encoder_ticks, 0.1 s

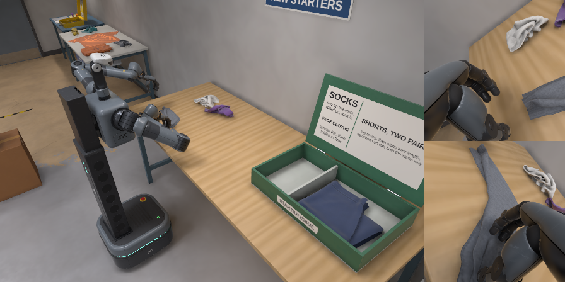R joints 46 38 -76 135 18 -86 71, 384 58 24, -1 0 -100, 88 48 -1, 56, tips 17 10 124, 27 83 124, 6 83 125, -16 83 121. L joints 74 118 -77 139 72 -51 57, 495 343 184, 0 0 -100, -100 -8 0, 47, tips 16 -15 124, 26 -78 125, 6 -78 124, -15 -78 121. Torso joints 570. Base. Camera -363 -1563 1076, 48 67 -56, 79 -61 -6
2566,2479,1182,3583,2252,1075,2854,56,17,10,124,27,83,124,6,83,125,-16,83,121,2893,3386,1173,3634,2873,1472,2692,47,16,-15,124,26,-78,125,6,-78,124,-15,-78,121,570,0,0,2048

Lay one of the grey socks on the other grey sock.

2563,2479,1179,3579,2248,1080,2854,56,17,11,124,27,82,124,6,83,125,-16,83,121,2893,3386,1173,3634,2873,1472,2692,47,17,-16,124,27,-78,125,6,-79,124,-15,-79,121,570,0,0,2048
